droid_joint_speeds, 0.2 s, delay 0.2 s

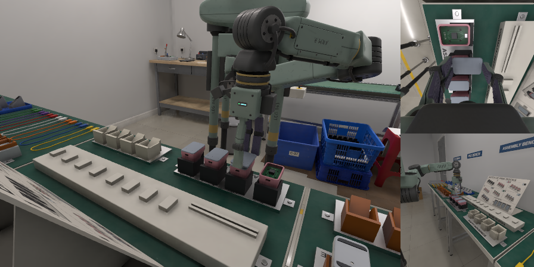R joints -71 106 73 115 68 98 56, 633 75 81, 0 -1 -100, 97 -23 0, 63. Torso joints 618. Base. Camera 1068 118 309, -87 -29 -39, -32 95 1

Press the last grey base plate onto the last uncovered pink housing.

[-0.17, -0.08, 0.02, -0.01, 0.08, 0.02, 0.19, 0.56, 0.000, 0.000, 0.000, 0.00]
